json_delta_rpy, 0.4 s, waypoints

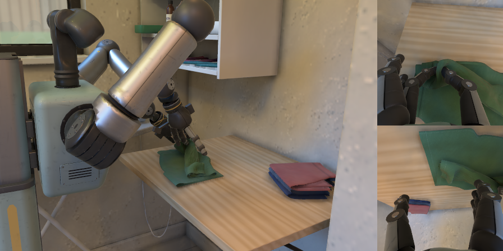R 442 -1 129, 46 0 -89, 0 100 0, 126, tips 0 -76 145, 23 75 147, 0 74 147, -23 75 146. L 528 230 61, 74 4 -67, 4 -100 -2, 1, tips 0 9 145, 23 -78 145, 0 -10 147, -23 -78 145. Camera -87 -996 499, 44 86 -26, 89 -46 1

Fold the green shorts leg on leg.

{"right": {"thumb": {"thumb_x": 0.0, "thumb_y": -0.1, "thumb_z": -0.4}, "index": {"index_x": 0.0, "index_y": -0.9, "index_z": 0.2}, "middle": {"middle_x": 0.0, "middle_y": 0.6, "middle_z": -0.1}, "ring": {"ring_x": 0.0, "ring_y": -0.3, "ring_z": 0.0}}, "left": {"position": {"x": 0.1, "y": 0.2, "z": 0.0}, "grip": 0.72, "thumb": {"thumb_x": 0.0, "thumb_y": 57.6, "thumb_z": 3.4}, "index": {"index_x": 0.0, "index_y": 3.3, "index_z": 1.1}, "middle": {"middle_x": 0.0, "middle_y": -46.3, "middle_z": 4.2}, "ring": {"ring_x": 0.0, "ring_y": 3.3, "ring_z": 1.1}}}
